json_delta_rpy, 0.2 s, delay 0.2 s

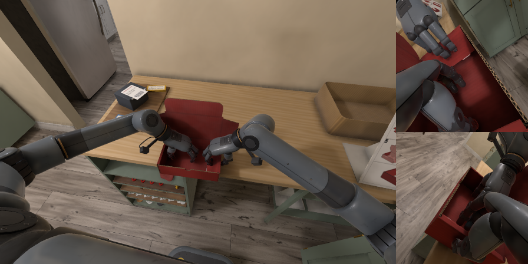R 451 9 852, 0 0 -100, -5 100 0, 25, tips 17 28 122, 26 69 123, 6 71 123, -13 41 60. L 464 151 819, 2 0 -100, -14 99 0, 61, tips 17 -8 124, 27 -86 124, 6 -86 125, -13 -40 67. Base. Head 12 50. Camera 122 14 1409, 63 13 -76, 21 -98 0

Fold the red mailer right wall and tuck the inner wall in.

{"right": {"position": {"x": 0.0, "y": 0.7, "z": 0.5}, "rotation": {"roll": -0.3, "pitch": 0.1, "yaw": 0.3}, "grip": 0.03, "thumb": {"thumb_x": 0.2, "thumb_y": 4.0, "thumb_z": -0.9}, "index": {"index_x": -0.4, "index_y": -3.8, "index_z": -1.0}, "middle": {"middle_x": 0.0, "middle_y": -3.3, "middle_z": -1.0}, "ring": {"ring_x": -0.1, "ring_y": 0.9, "ring_z": -1.0}}, "left": {"grip": 0.60}}
